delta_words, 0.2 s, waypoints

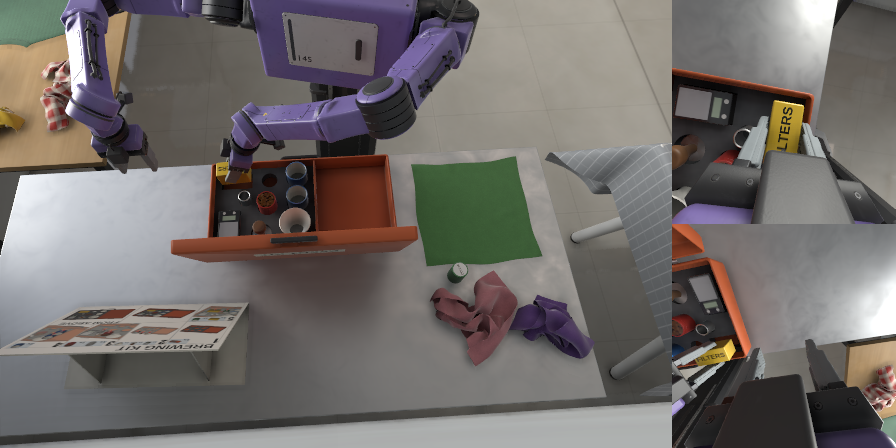R -465 899 544, 0 100 0, -100 0 -7, 59. L -279 1015 599, -42 91 -2, -6 -1 100, 44. Base. Camera 1111, -1 92 40, 100 1 0

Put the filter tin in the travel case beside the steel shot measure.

R right 0 L down 14 tipaway 0 close 3 B500500500
